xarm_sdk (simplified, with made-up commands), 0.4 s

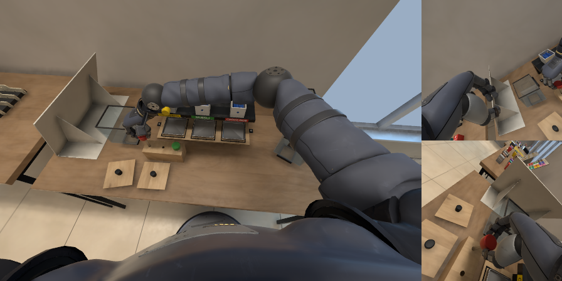R 490 196 903, 2 1 -100, 26 97 2, 25, tips 16 26 124, 23 68 125, 6 66 125, -10 40 58, -21 40 53. L 399 410 1176, 25 -4 -97, -95 16 -25, 16, tips 15 -31 124, 24 -62 125, 7 -62 125, -9 -40 66, -21 -39 60. Base. Camera 118 -11 1405, 52 -8 -85, -16 -99 0
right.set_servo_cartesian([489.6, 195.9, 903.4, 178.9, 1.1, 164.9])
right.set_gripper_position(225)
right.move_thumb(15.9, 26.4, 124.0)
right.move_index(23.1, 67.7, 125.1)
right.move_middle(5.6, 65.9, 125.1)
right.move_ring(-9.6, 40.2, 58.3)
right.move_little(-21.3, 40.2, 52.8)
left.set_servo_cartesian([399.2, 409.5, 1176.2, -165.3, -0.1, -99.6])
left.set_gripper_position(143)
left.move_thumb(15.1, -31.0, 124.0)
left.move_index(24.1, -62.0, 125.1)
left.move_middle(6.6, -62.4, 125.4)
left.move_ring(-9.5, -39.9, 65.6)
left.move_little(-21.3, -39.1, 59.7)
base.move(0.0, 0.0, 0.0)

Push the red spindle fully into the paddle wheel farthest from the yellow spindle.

right.set_servo_cartesian([479.1, 151.2, 944.9, 177.7, 11.9, 163.9])
right.set_gripper_position(92)
right.move_thumb(18.7, 60.2, 109.9)
right.move_index(20.9, 48.9, 119.1)
right.move_middle(5.2, 47.6, 117.2)
right.move_ring(-9.8, 41.9, 56.4)
right.move_little(-21.4, 41.2, 51.4)
left.set_servo_cartesian([399.1, 409.7, 1176.4, -165.3, -0.1, -99.6])
left.move_thumb(14.6, -30.3, 123.9)
left.move_index(24.3, -61.9, 125.1)
left.move_middle(6.6, -63.1, 125.5)
left.move_ring(-9.5, -39.9, 65.7)
left.move_little(-20.9, -39.2, 59.1)
